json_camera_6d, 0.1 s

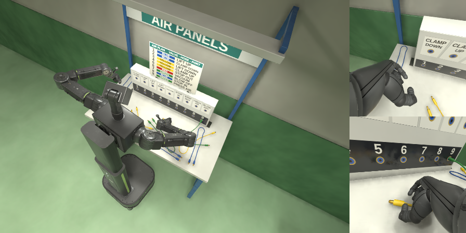R -82 35 1673, -31 5 95, 91 -29 31, 13, tips 14 21 90, 14 57 91, 5 37 63, -9 34 56, -18 33 50. L -452 -286 1577, 47 71 52, 19 50 -85, 14, tips 14 -21 90, 14 -58 92, 5 -37 62, -8 -34 55, -18 -33 50. Base. Camera 2212, 10 -58 -81
{"right": {"position": [-0.082, 0.035, 1.673], "rotation": [-0.285, -0.957, -0.047, 0.906, -0.285, 0.312], "gripper": 0.013, "thumb": [0.014, 0.021, 0.090], "index": [0.014, 0.057, 0.091], "middle": [0.005, 0.037, 0.063], "ring": [-0.009, 0.034, 0.056], "little": [-0.018, 0.033, 0.050]}, "left": {"position": [-0.452, -0.286, 1.577], "rotation": [0.861, -0.497, -0.104, 0.186, 0.498, -0.847], "gripper": 0.014, "thumb": [0.014, -0.021, 0.090], "index": [0.014, -0.058, 0.092], "middle": [0.005, -0.037, 0.062], "ring": [-0.008, -0.034, 0.055], "little": [-0.018, -0.033, 0.050]}, "base": [0.000, 0.000, 0.000]}

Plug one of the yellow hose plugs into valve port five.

{"right": {"position": [-0.088, 0.037, 1.691], "rotation": [-0.415, -0.905, -0.099, 0.817, -0.418, 0.397], "gripper": 0.013, "thumb": [0.014, 0.021, 0.090], "index": [0.014, 0.057, 0.091], "middle": [0.005, 0.037, 0.063], "ring": [-0.009, 0.034, 0.056], "little": [-0.018, 0.033, 0.050]}, "left": {"position": [-0.452, -0.286, 1.577], "rotation": [0.861, -0.497, -0.104, 0.185, 0.498, -0.847], "gripper": 0.014, "thumb": [0.014, -0.020, 0.090], "index": [0.014, -0.058, 0.092], "middle": [0.005, -0.037, 0.061], "ring": [-0.008, -0.034, 0.056], "little": [-0.017, -0.033, 0.050]}, "base": [0.000, 0.000, 0.000]}
